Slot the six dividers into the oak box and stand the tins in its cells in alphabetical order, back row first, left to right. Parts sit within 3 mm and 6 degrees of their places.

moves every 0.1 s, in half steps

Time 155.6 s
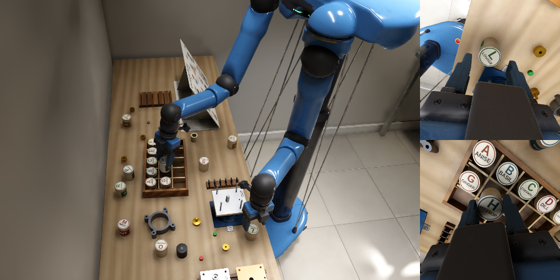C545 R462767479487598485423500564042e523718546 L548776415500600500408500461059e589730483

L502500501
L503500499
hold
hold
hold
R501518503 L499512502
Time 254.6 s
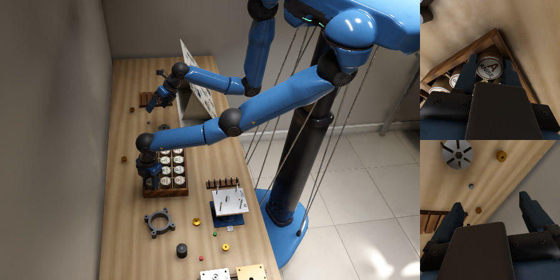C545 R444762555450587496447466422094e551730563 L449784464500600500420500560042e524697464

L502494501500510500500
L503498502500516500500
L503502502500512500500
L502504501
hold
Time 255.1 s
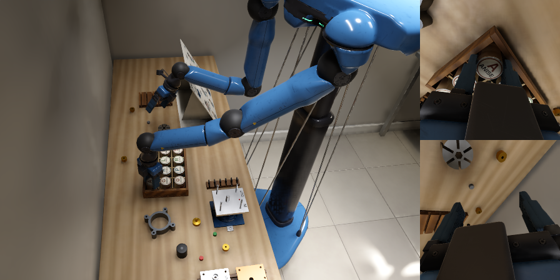C545 R444762555450587496447466422094e551730563 L450784464500600500425500567042e525698465

hold
L500500500500500500517
hold
hold
hold
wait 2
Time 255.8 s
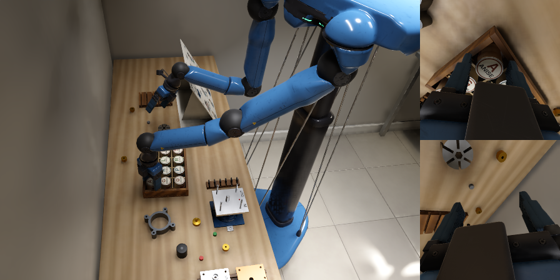C545 R444762555450587496447466422094e551730563 L450784464500600500425500567059e525698465

L500496500
L500474500
L502452494500500500535
L508442469
L513440439
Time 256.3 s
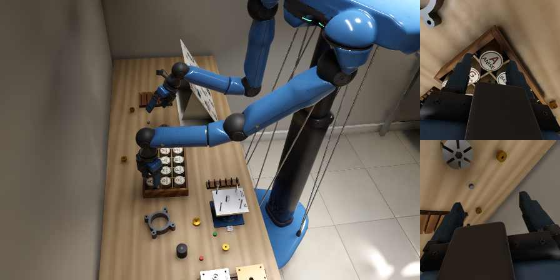C545 R444762555450587495447466422094e551730563 L450775461500600500425500567064e529702463

L518450416
L522464402
L520472401500500500500
L519474410
L515478429
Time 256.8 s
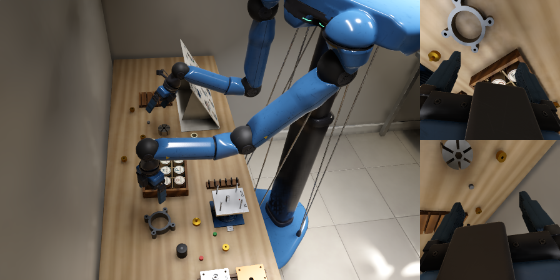C545 R444762555450587496447466422094e551730563 L455765437500600500425500567094e534706453

L511484450
L504490474
L503496492
hold
hold
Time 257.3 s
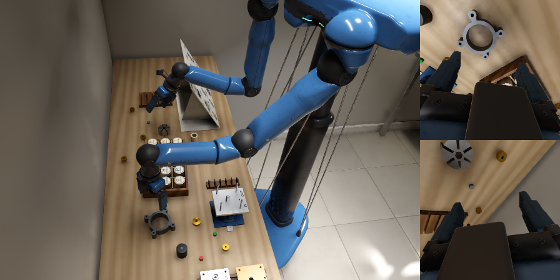C545 R444762555450587496447466422094e551730563 L457762430500600500425500567094e534706449

hold
hold
hold
hold
hold
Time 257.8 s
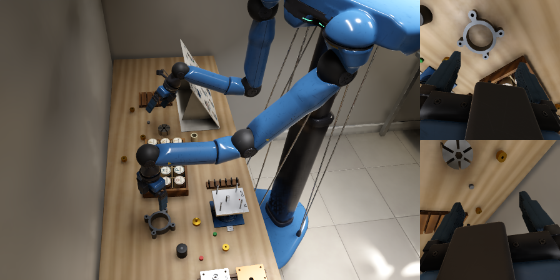C545 R444762555450587496447466422094e551730563 L457762430500600500425500567094e534706449

L500500500
done
